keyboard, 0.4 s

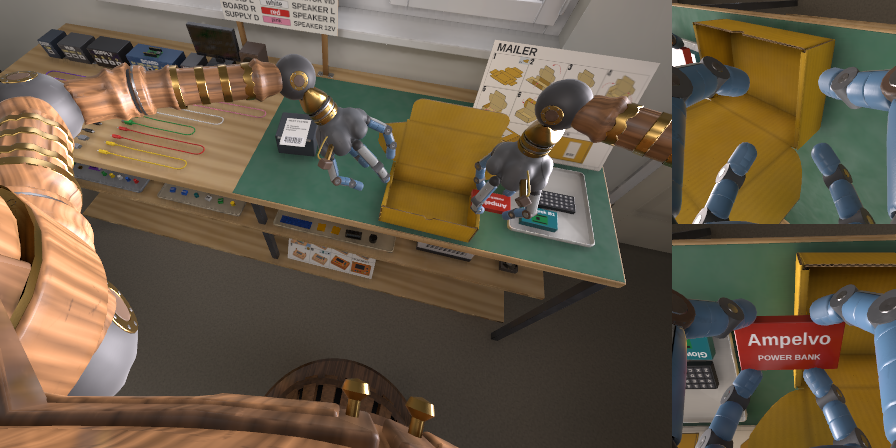R 387 654 462, 0 100 0, -48 0 88, 69, tips 0 -45 178, 45 -2 178, -3 43 178, -46 2 178. L 91 615 529, 61 78 -15, -71 45 -55, 85, tips 0 52 179, 52 0 179, 0 -52 179, -53 0 179. Base. Camera 1542, 0 86 52, 100 0 0

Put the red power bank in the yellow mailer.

R> a86 f5 w31 x15 middle 1 0 -1
